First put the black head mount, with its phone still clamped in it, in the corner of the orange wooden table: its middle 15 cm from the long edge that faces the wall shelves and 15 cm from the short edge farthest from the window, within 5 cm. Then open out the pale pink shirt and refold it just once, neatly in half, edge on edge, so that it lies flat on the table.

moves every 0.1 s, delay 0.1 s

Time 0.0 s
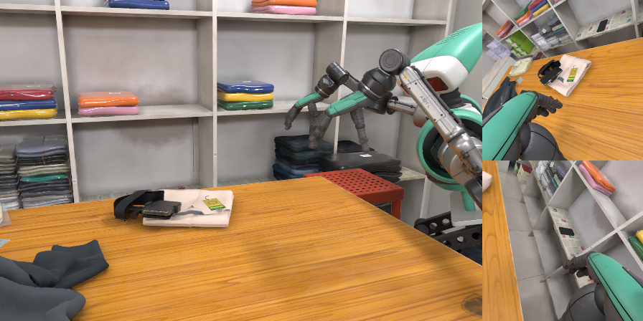C516 R553571623500600500409500541096t515488623i521606624m504606625r487607622l472604602e632552671 L556555494500600500591500459096t515512623i521394624m504394625r487393622l472396602e624566446

hold
Lt500501499i500498499
Lt500508497i500491496m500495498r500498499l500499500
Lt499515492i500484491m500490494r500492495l499495497
Lt501520487i500479485m500482487r500485490l499489492
Lt502517487i500484488m500482486r500483488l498482484
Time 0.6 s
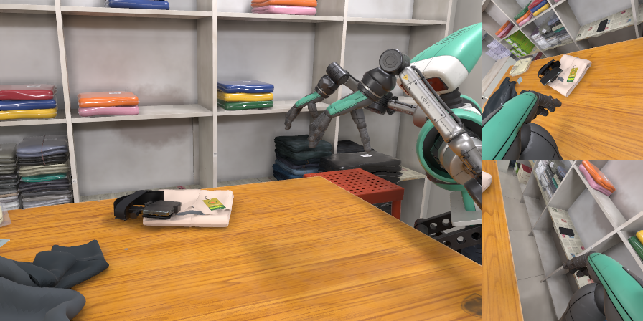C516 R553571623500600500409500541096t515488623i521606624m504606625r487607622l472604602e632552671 L556555494500600500591500459096t515523618i521385620m504387621r487388619l472393601e624566446

Lt500510491i500490490l499487487
Li500495494m500493494r500492494
Lt499501498m500497498r500494495l499496496
Lt500499500i500501501m500500501r500498499
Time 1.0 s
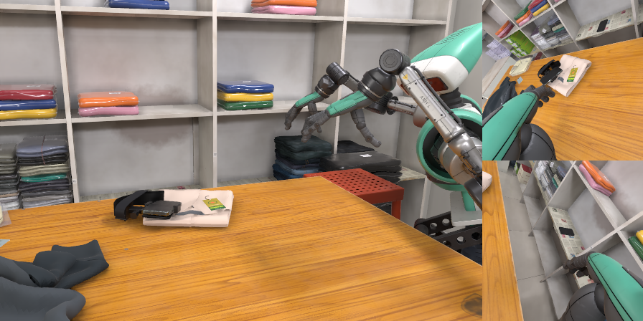C516 R553571623500600500409500541096t515488623i521606624m504606625r487607622l472604602e632552671 L556555494500600500591500459096t515536607i521371608m504370608r487372607l471380589e624566446

R502499503 L491500502500499501500t500494506i500507507m500506506r500506505l501505505
R505499507501500501500 L476502506500497502500t500488510i500511510m500512510r500511509l501505505
R508498511501500503500 L461503510501496503500t500491507i500502501m500502501r500506504l501502502
R509498515501500503500 L453504512501495504500t500484508i500508503m500505501r500505503l500501501
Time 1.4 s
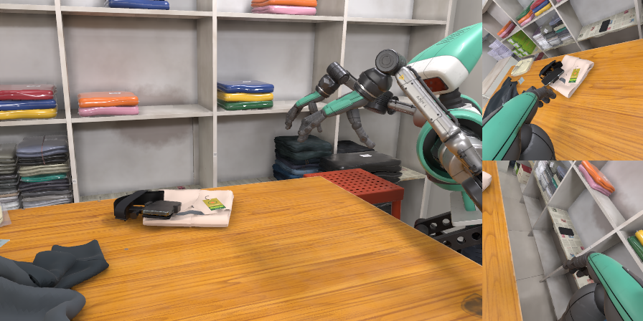C516 R554570624499600500409499541096t515488623i521606624m504606625r487607622l472604602e633552672 L552556496499600501592501461096t515531612i521377613m504376614r487376611l472383593e622565446

R510497516501500503500 L449504513501495504500t500501499i500504503m500504503r500503502l500501501
R512498517502500503500 L448504513501495504500t500503498i500503503m500504504
R513497518502500503500 L448504512500495505500t500505497i500501501m500503503r500501501
R512497518502500503500 L448504512500494505500t500499501i500501501m500501500
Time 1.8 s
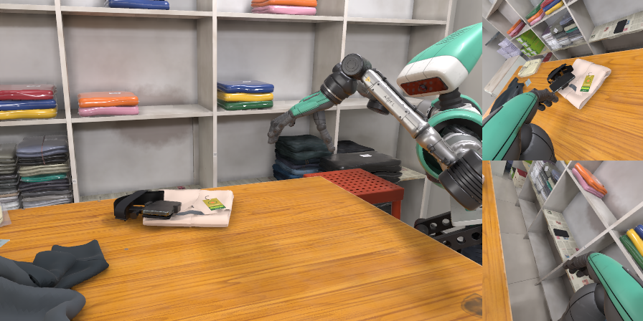C516 R557570630494600502409494541096t515488623i521606624m504606625r487607622l472604602e639553677 L532557501494600502594506467096t515524616i521382617m504381618r487382614l472385594e611561450

R512497518501500504500 L448504513501494505500t500488505i500508503m500505501
R512498518501500504500 L447505513501494505500t500499501i501500500m500500501
R512498518502500503500 L448504513501494506500i500498499m500499500
R512497518502500503500e521499511 L448504513501494506500e474486519
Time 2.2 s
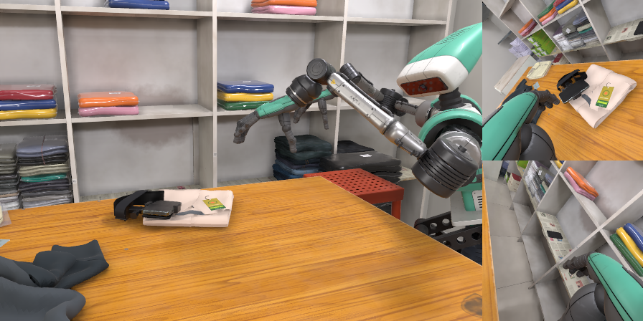C516 R563569638488599505409488540096t515488623i521606624m504606625r487607622l472604602e649555683 L508559507488599503596512475096t515520618i521385618m504383619r487382615l472385594e596556458

R512497518502500503500 L448504512501495505500e474486522
R512497517501500503500 L448503512500495505500
R511498515501500503500 L448504513500494505500
R509497513501500503500 L449503513501494506500
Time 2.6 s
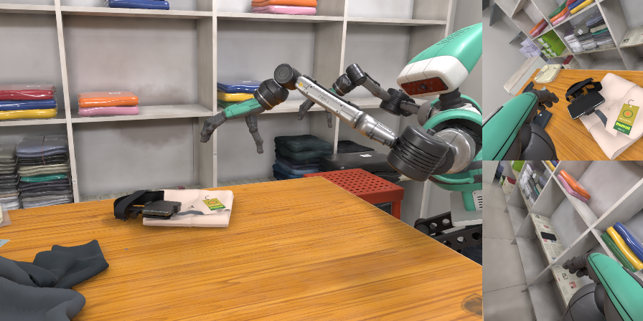C516 R568568645484598507410483540096t515488623i521606624m504606625r487607622l472604602e657556687 L487561513482598503597518482096t515524617i521383617m504382618r487382615l472385594e585550468

R507498510501500502500 L456503511501495505500
R506499508501500501500 L466502508501496504500
R504499506501500501500 L479501505
L491500501500499502500
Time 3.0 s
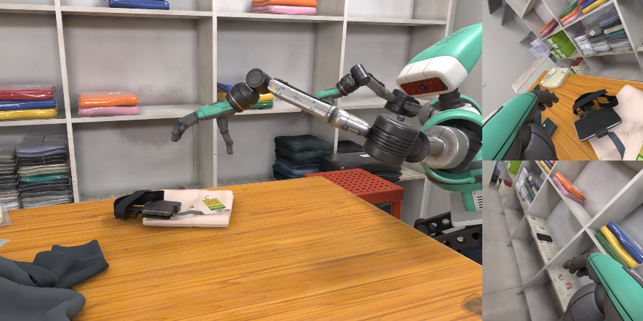C516 R570567650481598509411480540096t515488623i521606624m504606625r487607622l472604602e662557689 L471562518477597503597523489096t515524617i521383617m504382618r487382615l472385594e577547478

hold
hold
hold
hold
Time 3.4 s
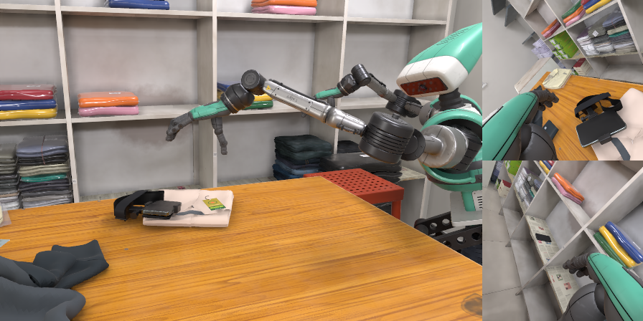C516 R570567650481598509411479540096t515488623i521606624m504606625r487607622l472604602e662557689 L469562518476597503596524489096t515524617i521383617m504382618r487382615l472385594e577547478

R500501500 L500501501
R499508500e491521499 L499509501e502495500
R498519500499500499500e481546499 L498519501499500499500e502498499
R498529501e475562498 L498527500e502505498
R498529501500500499500e474562497 L498528501e501512497
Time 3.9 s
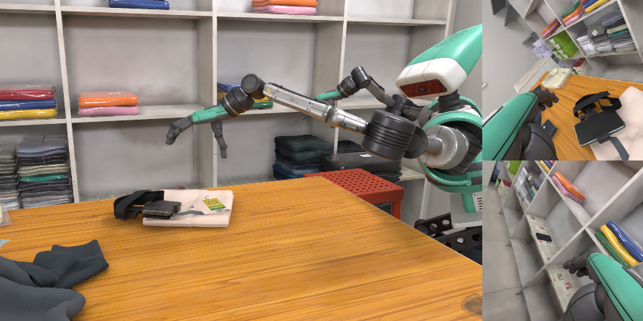C516 R570572650482598508411480540096t515488623i521606624m504606625r487607622l472604602e656572689 L469568518477597502597523489096t515524617i521383617m504382618r487382615l472385594e578547478

R500522500e473556495 L500521499e502514496
R503511498501500501500e471548493 L503510498501500501500e502513497
R504501498e476533492 L504499498e504503498
R503497499e486516493 L503494499e504497500
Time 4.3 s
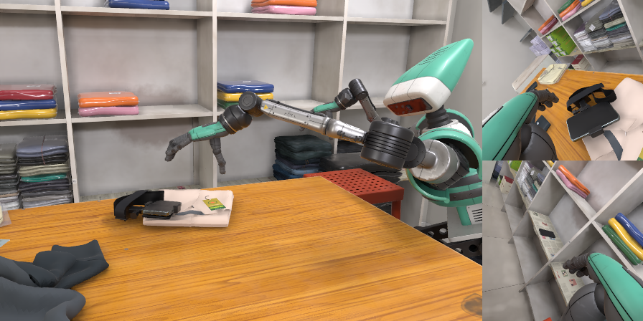C516 R570581650481598508411480540096t515488623i521606624m504606625r487607622l472604602e645592687 L469576518477597503597524489096t515524617i521383617m504382618r487382615l472385594e579552477

L502493500500500501500
hold
hold
L485514504500500499500
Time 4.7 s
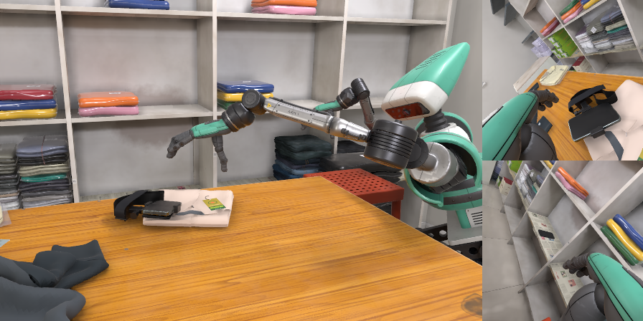C516 R571579650481598509411479540096t515488623i521606624m504606625r487607622l472604602e644592686 L470574518476597503596524489096t515524617i521383617m504382618r487382615l472385594e579551477

L472525508500500498500
L463535512500500497500
R500500500 L461537513500500497500
L461537512499500498500
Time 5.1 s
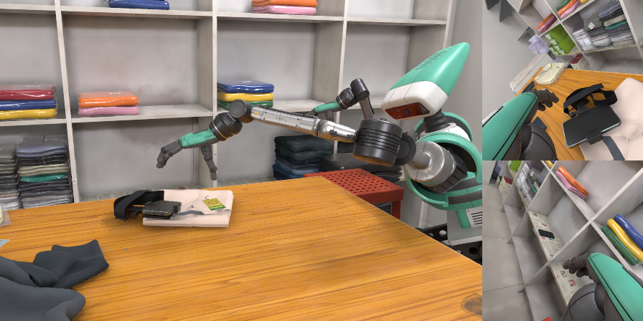C516 R570580650481598509411479540096t515488623i521606624m504606625r487607622l472604602e644592686 L461583521479598503597522489096t515524617i521383617m504382618r487382615l472385594e573552485

L464535511499500499500
L472534508500500499500
R500500500 L482531504
L491520501
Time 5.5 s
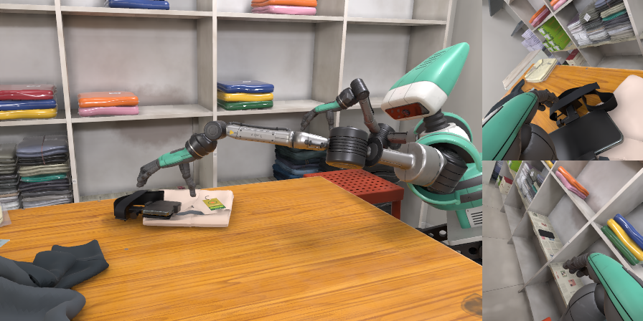C516 R570580650481598509411479540096t515488623i521606624m504606625r487607622l472604602e644592686 L446599525482598502598518489096t515524617i521383617m504382618r487382615l472385594e561564509

L497508500
hold
hold
hold
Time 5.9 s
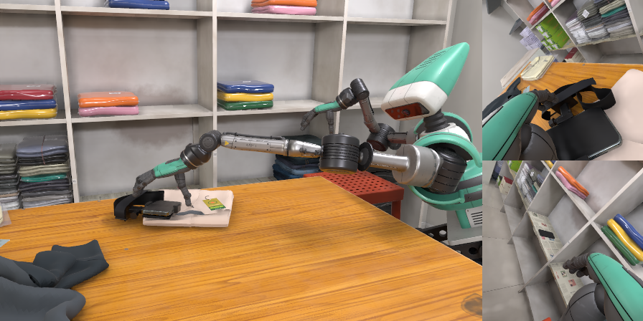C516 R570580650481598509411479540096t515488623i521606624m504606625r487607622l472604602e644592686 L444603525482598502598518489096t515524617i521383617m504382618r487382615l472385594e560566510

hold
L499507500
L498516500
L498521500
L498520500
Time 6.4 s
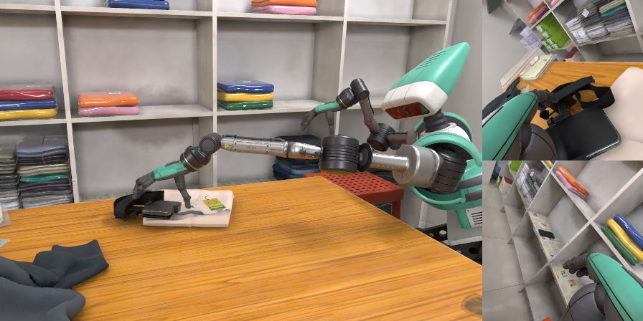C516 R570580650481598509411479540096t515488623i521606624m504606625r487607622l472604602e644592686 L444607526482598502598518489096t515524617i521383617m504382618r487382615l472385594e560568511

L499511499
L500504500
hold
hold
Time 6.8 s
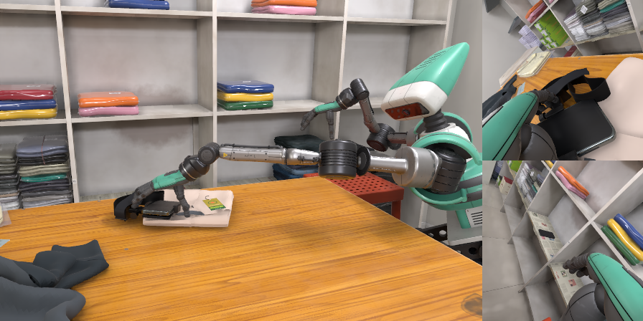C516 R570580650481598509411479540096t515488623i521606624m504606625r487607622l472604602e644592686 L443611526482598502598518489096t515524617i521383617m504382618r487382615l472385594e559570511

Li500501501l500501501
Lt500493504i500507504m500506504r500506504l500506505
Lt500488507i500512507m500511507r500512507l500511508
Li500513506m500512506r500512506l500510507
Lt500492503i500513504m500512503r500512503l500510506
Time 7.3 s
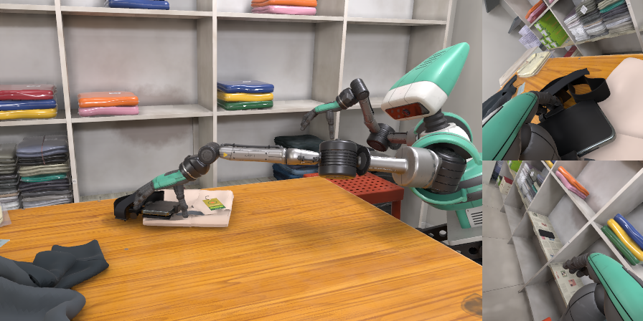C516 R571580650481598509411479540096t515488623i521606624m504606625r487607622l472604602e644592686 L443610526481598502598519489096t515516622i521393623m504389624r487392621l472395602e559569511

Lt500499501i500511502m500513502r500511501l500508505
Li500508501m500511501r500513500
Li500507500m500510501r500505500
Lt500495502i500502501m500502501r500502500l500502501
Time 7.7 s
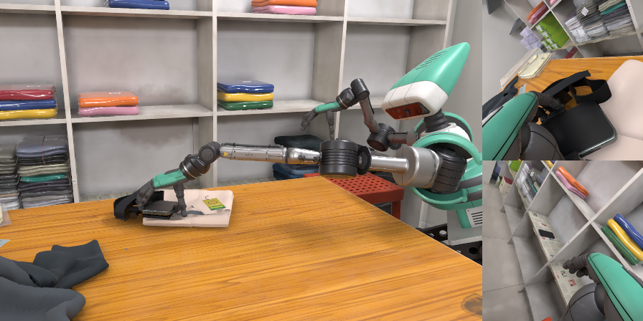C516 R571580650481598509411479540096t515488623i521606624m504606625r487607622l472604602e644592686 L443610526480598502597520489096t515518621i521402625m504397624r488406621l472405607e560569511

Lt500482505i500508501m500505501r500501500
Lt500470507i500514502m500509502l500501500
Lt501465505i500520501m500512501
Lt501468504
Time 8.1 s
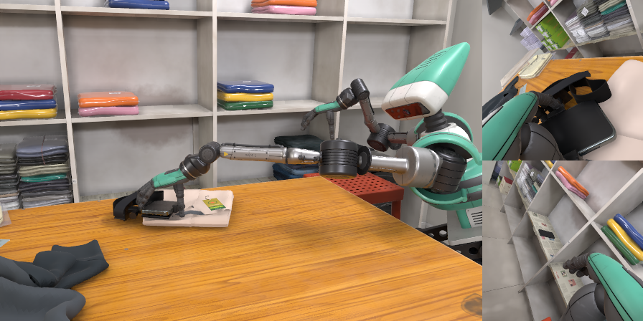C516 R571580650481598509411479540096t515488623i521606624m504606625r487607622l472604602e644592686 L443610526480598502597520489095t515508624i521400624m504397625r488407621l472406607e560569511

Lt501468504i499522502m500513501r500502500l500501501
Lt500470503i499523502r500503500l500502501
Lr500504500
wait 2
L504493499
L507475499
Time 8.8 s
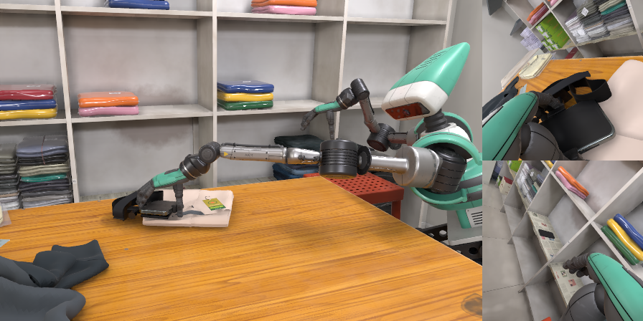C516 R571580650481598509411479540096t515488623i521606624m504606625r487607622l472604602e644592686 L443610526480598502597520489092t515506625i521399624m504399625r488407621l472406607e560569511

L514459502
L524452507500500500500
L535462515500501501500
L543481521
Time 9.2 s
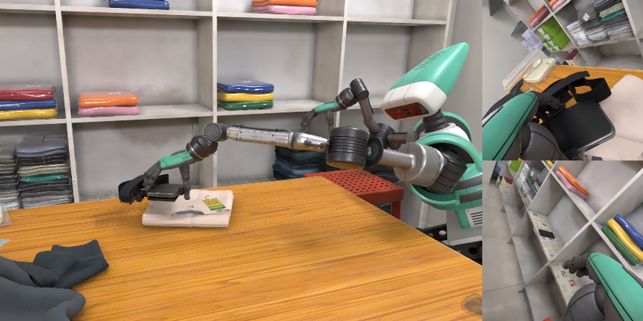C516 R570580650481598509411479540096t515488623i521606624m504606625r487607622l472604602e644592686 L450595527481598502598519489092t515506625i521399624m504399625r488407621l472407608e563560502

L548496526501501501500
L549502528
L550501530500501501500
L551501530
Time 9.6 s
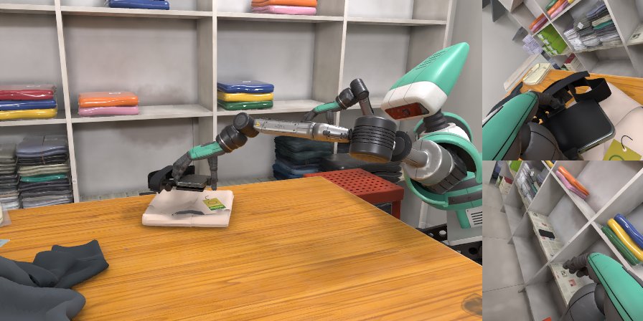C516 R570580650481598509411480540096t515488623i521606624m504606625r487607622l472604602e644592686 L472593539479598502597521488092t515506625i521399624m504399625r488407621l472407608e575549484

L551501530500501501500
L550502530
L550502530501501501500
L550501530
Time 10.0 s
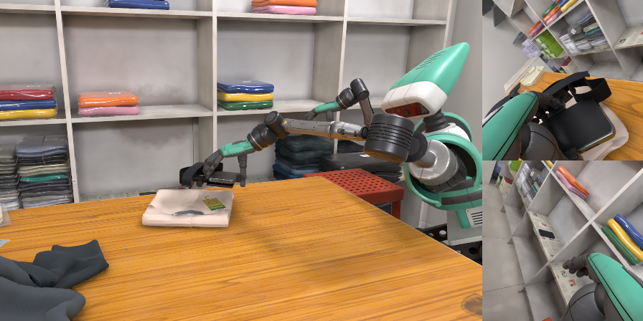C516 R570580650481598509411480540096t515488623i521606624m504606625r487607622l472604602e644592686 L492594550477597503596523487092t515506625i521399624m504399625r488407621l472407608e580547478

L551501530e505497496
L550501530500501500500
L550502530500501501500
L550502530
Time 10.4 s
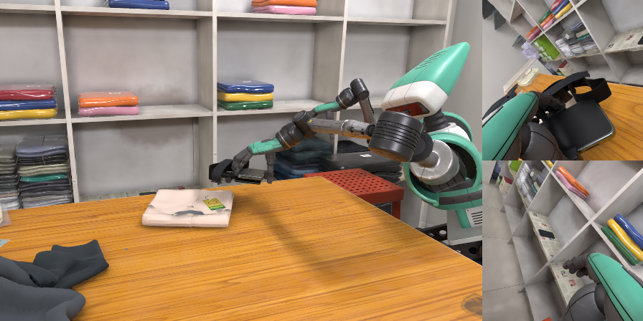C516 R570580650481598509411479540096t515488623i521606624m504606625r487607622l472604602e644592686 L510595560476597504596524486092t515506625i521399624m504399625r488407621l472407608e582546477

L551501530
L551500530500501501500
L551501530
L550502531501501501500
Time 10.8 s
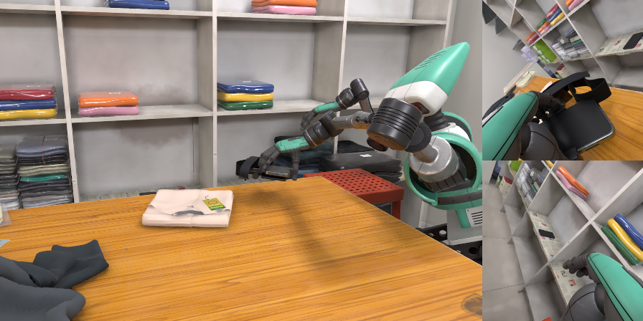C516 R570580650481598509411480540096t515488623i521606624m504606625r487607622l472604602e644592686 L531596571474597504595526486092t515506625i521399624m504399625r488407621l472407608e582540481

L550502531
L550503530500501500500e493485533
L546508525500501500500e486498532
L536517519e478511528
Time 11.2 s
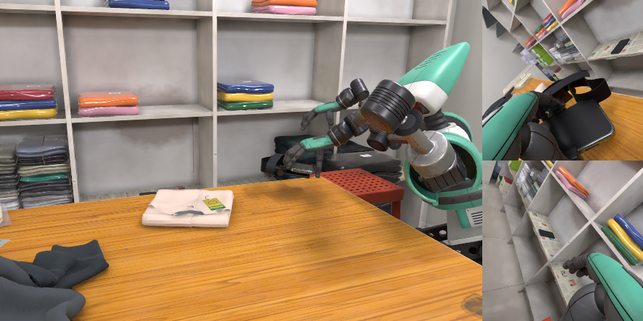C516 R571580650481598509411479540096t515488623i521606624m504606625r487607622l472604602e644592686 L554598583473596504595527485092t516506625i521399624m504399625r488407621l472407608e580532496

L526523512e476519524
L519526508e476524520
L513521504e482521514
L506510502e491512507
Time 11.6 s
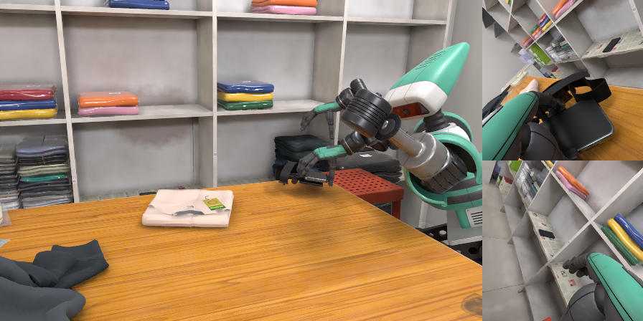C516 R570580650481598509411480540096t515488623i521606624m504606625r487607622l472604602e644592686 L562608587473596504595527485092t515506625i521399624m504399625r488407621l472407608e571540505

hold
hold
hold
L500500500
L500501500
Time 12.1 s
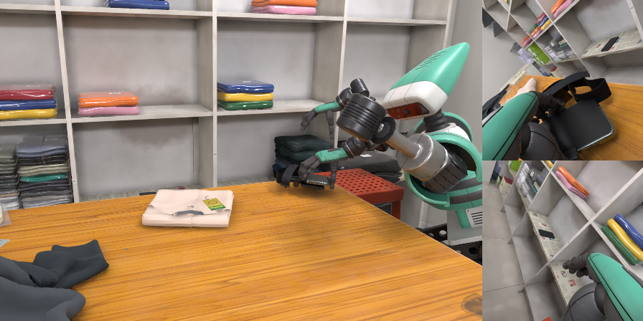C516 R570580650481598509411479540096t515488623i521606624m504606625r487607622l472604602e644592686 L562609587473596504595527485092t516506625i521399624m504399625r488407621l472407608e570541505

L501503500
L501504500
L501504500
L500504500e496507501
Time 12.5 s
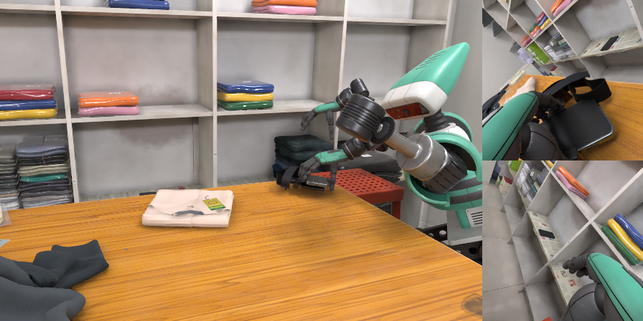C516 R570580650481598509411479540096t515488623i521606624m504606625r487607622l472604602e644592686 L562610587474596504595527485092t516506625i521399624m504399625r488407621l472407608e570541506

L500504499e495510500
L500504499e495510500
L500499500e501499501
hold
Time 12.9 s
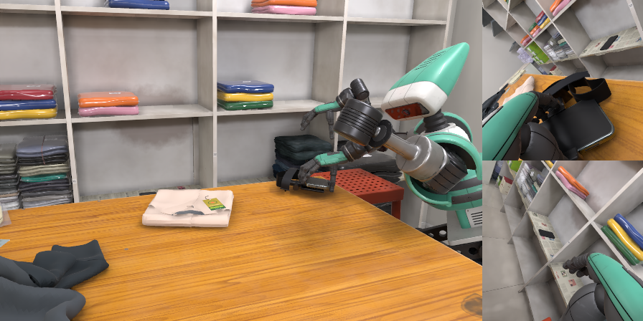C516 R571580650481598509411479540096t515488623i521606624m504606625r487607622l472604602e644592686 L562611587474596505595526485092t516506625i521399624m504399625r488407621l472407608e568544506

hold
hold
L501499499
hold
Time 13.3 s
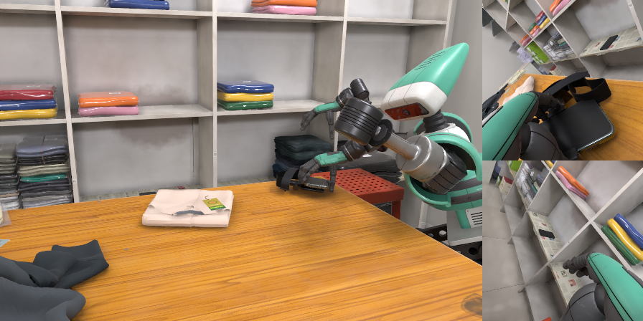C516 R570580650481598509411479540096t515488623i521606624m504606625r487607622l472604602e644592686 L562611587474596504595527485092t515506625i521399624m504399625r488407621l472407608e569543506

Lt500477503i500518502m500509500l500502501
Lt500493501i500506501m500503500r500501500l500501500
Lt500501500i500499500m500499500r500499500l500499500
Lt500501499i500499500m500498500r500498500l500498499
Lt500501499i500498500m500498500r500497500
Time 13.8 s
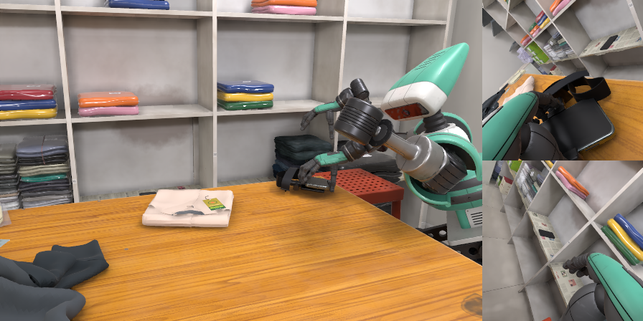C516 R570580650481598509411479540096t515488623i521606624m504606625r487607622l472604602e644592686 L562611587474596504595527485096t516509624i521397624m504398625r488406621l473408608e569543506

Lt499502499i500499500m500498500r500497500l500496498
L500500500t499507496i500495499m500493498r500493500l499492497
Lt498511495i500489496m500490497r500488499l499488494
Lt500509496i500492496m500492497r500484496l499488494
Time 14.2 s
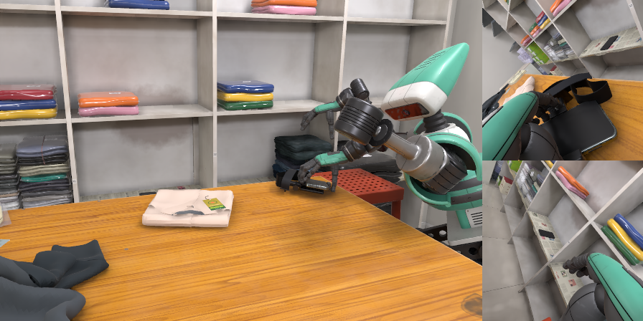C516 R570580650481598509411479540096t515488623i521606624m504606625r487607622l472604602e644592686 L562611587473596504595527485096t515511623i521395624m504395625r487402621l473406608e569543506

Lt500505498l499487492
Lt501500500i500500499
hold
Lt500500501
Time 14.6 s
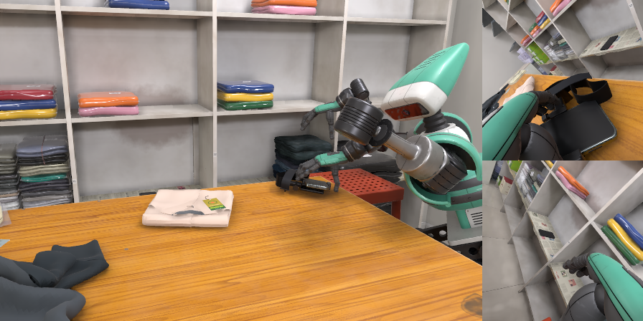C516 R570580650481598509411479540096t515488623i521606624m504606625r487607622l472604602e644592686 L562611587473596504595527485096t515518619i521388620m504387622r487386618l472392600e569543506

Lt500501500l499496497
hold
R501498500 L501498500
R502491499e498498495 L501491500500500501500e510478503
R502481499500500501500e498493490 L501481499e521456505
R503472498e500487486 L502472499501500502500e523450503
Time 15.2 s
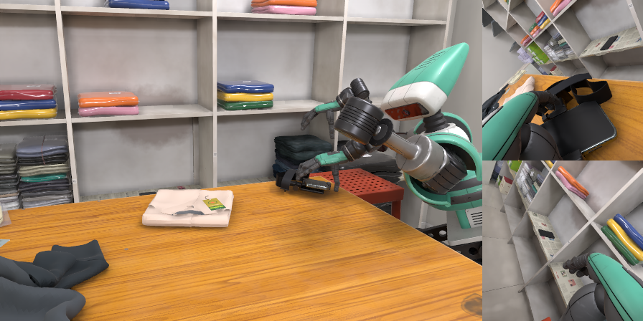C516 R570577650481598508411479540096t515488623i521606624m504606625r487607622l472604602e643591684 L562609587473596504595528485096t515519619i522388620m504387622r487386618l472391599e573535507

R503472499501500501500e501485485 L502472499e514464500
R500477500e502486486 L500477500e506476499
R497487501500500499500e504490487 L498486500499500499500e502483500
R496496501e503499488 L498496500499500498500e499490502
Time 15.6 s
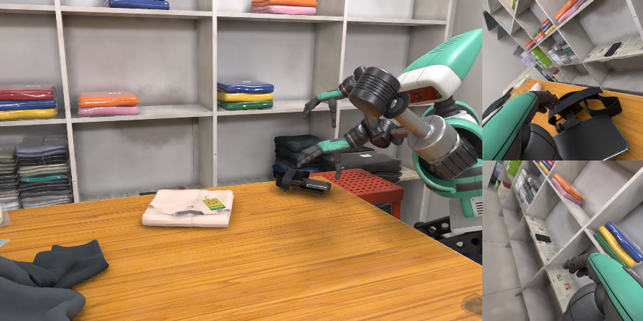C516 R572567650480598509411478540096t515488623i521606624m504606625r487607622l472604602e644586679 L563599587472596505595529485096t515519619i522388620m504387622r487386618l472391599e577525506

R498502501500500499500e501504491 Le498498502
L500502500
hold
hold
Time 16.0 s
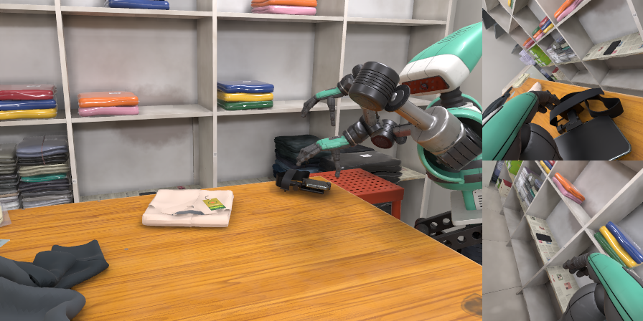C516 R570567650482598509410480540096t515488623i521606624m504606625r487607622l472604602e644587676 L562599587474596504595527485096t515519619i522388620m504387622r487386618l472391599e576522507

L491487488e500511475
L479478474t500497502i500500501m500503502r500502501l500507504e505515453
L467476465498503500500t500491504i500506504m500508504r500508504l500511507e512517440
L460480464496507500500t500488505i499510505m500512503r500511504l500511506
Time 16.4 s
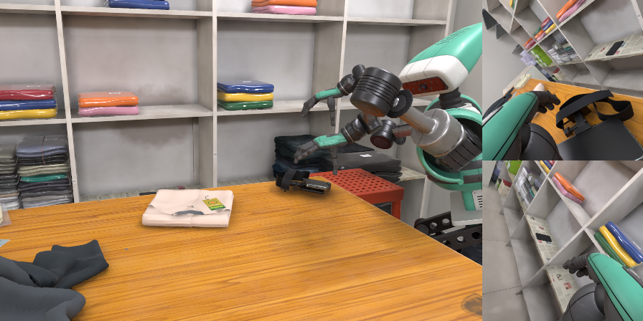C516 R571567650481598509410480540096t515488623i521606624m504606625r487607622l472604602e644587676 L558595583473596504595527485096t515519620i522387620m504388622r487387618l472393600e577526498

R500500500 L455489466494511500500t500489503i500513504m500512501r500511503l500505502
L452494468493514501500t500491501i500511502m500511500r500510501l500503501
L450498469491515501500t500494500i500507500m500506500r500510500
L450497469491515501500t500498500i500506500m500506500r500504500l500502501
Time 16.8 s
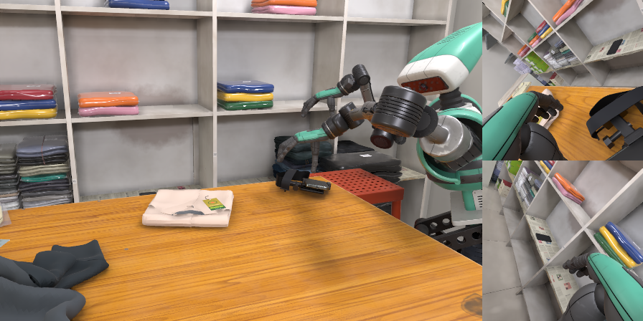C516 R570567650481598509410479540096t515488623i521606624m504606625r487607622l472604602e644587676 L538589568473596501591525467086t515504624i521403625m504404625r487402622l473404606e585536474

L451498469491516501500t500497500i500504500r500504500
L451497469492516501500t500495501m500501501
L451498469492516501500t500486501i500506501m500502501
L450498469492515501500t500498500i500502500m500501500e499508498
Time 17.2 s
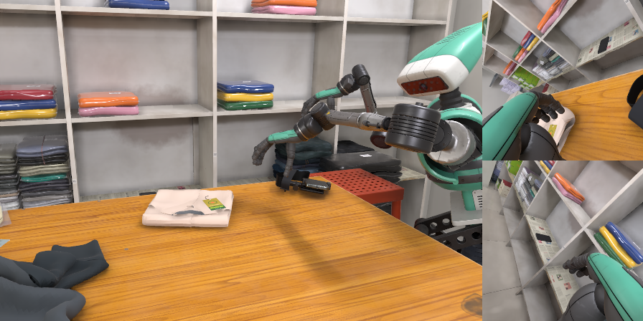C516 R570567650481598509410479540096t515488623i521606624m504606625r487607622l472604602e644587676 L517588556472596496581521445077t515499625i521407625m504407625r488407622l473406607e588541468

L451498470491516501500t500494500i500505500m500503499
L451498470491516501500t500505499i500498500m500499500l500501501
L451497470492516502500i500497500
L451497470492516501500l499500500
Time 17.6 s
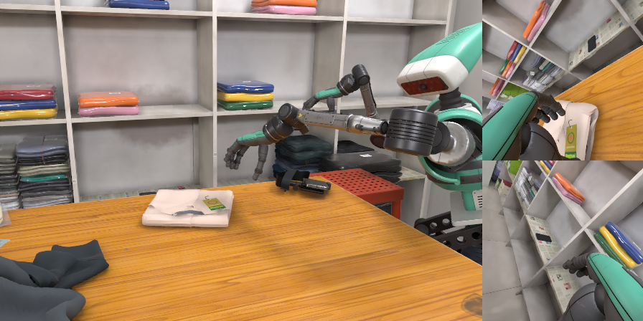C516 R570567650481598509411479540096t515488623i521606624m504606625r487607622l472604602e644587676 L497588544470595491567514427071t515495625i521410626m504409625r488407622l473406607e585541471

L451497470492516501500
L453497471492515501500l500499500
L462498476493512501500
L472498483495509501500
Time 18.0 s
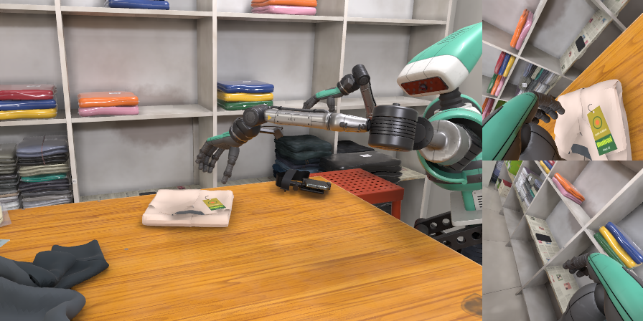C516 R570567650481598509411479540096t515488623i521606624m504606625r487607622l472604602e644587676 L477587533467593488550506413075t515498624i521408625m504408626r488407622l472406607e577543481

L485498491497505502500
L495499496499502501500
hold
hold
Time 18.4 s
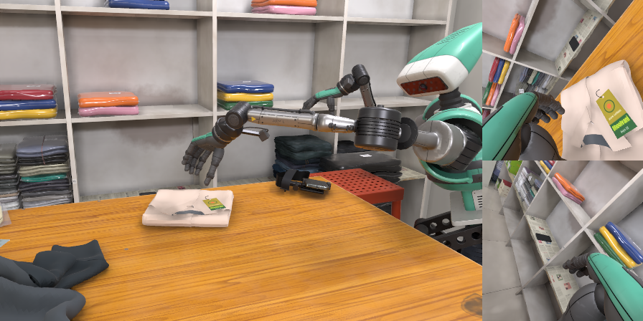C516 R570567650481598509411479540096t515488623i521606624m504606625r487607622l472604602e644587676 L471587529465593487544504410075t515498624i521408625m504408626r488407622l472406607e574544485

hold
hold
L496506505499505502500
L492514511498511503500
L489522516497515504500
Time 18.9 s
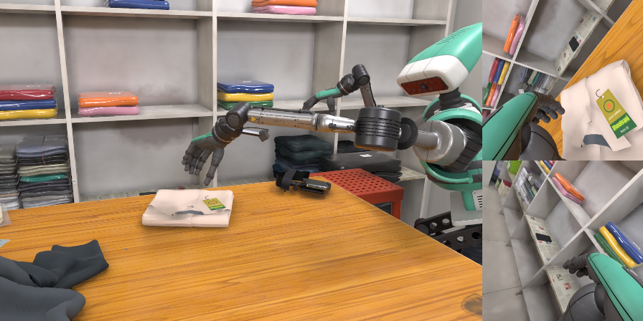C516 R570567650481598509411479540096t515488623i521606624m504606625r487607622l472604602e644587676 L470588531463592488540504408075t515498624i521408625m504408626r488407622l472406607e573546487

L487523517497516504500
L487524516497516504500
L488524515497515504500
L492527511498511503500
